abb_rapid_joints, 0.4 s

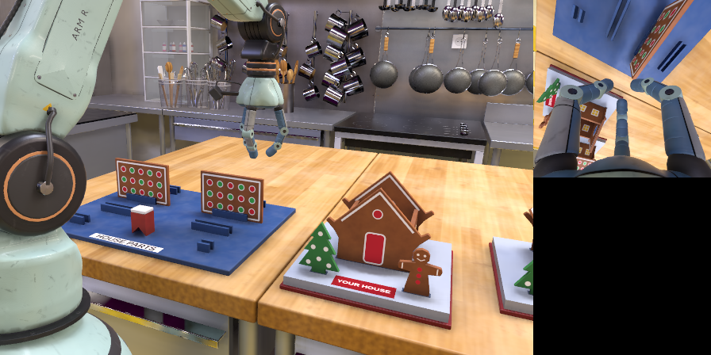R joints 13 14 97 2 63 -13, 453 -101 188, -2 0 -100, 100 0 -2, 29, tips 0 -23 146, 19 11 146, -20 11 146. Torso joints 287. Base. Camera -362 -467 385, 88 37 -28, 40 -92 3
MoveAbsJ [12.7,13.8,97.5,1.5,62.9,-13.4], vmax, fine, tool0;
g_MoveTo 29.5;
Set_thumb [0.0,-22.9,146.5];
Set_index [19.3,11.3,146.0];
Set_middle [-20.0,11.3,146.4];
Set_torso [286.6];
Set_base [0.0,0.0,0.0];

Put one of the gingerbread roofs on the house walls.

MoveAbsJ [3.8,18.2,97.2,0.7,57.8,-4.7], vmax, fine, tool0;
g_MoveTo 29.2;
Set_thumb [0.0,-22.7,146.4];
Set_index [19.4,11.3,146.0];
Set_middle [-20.1,11.3,146.4];
Set_base [-0.2,0.1,0.0];
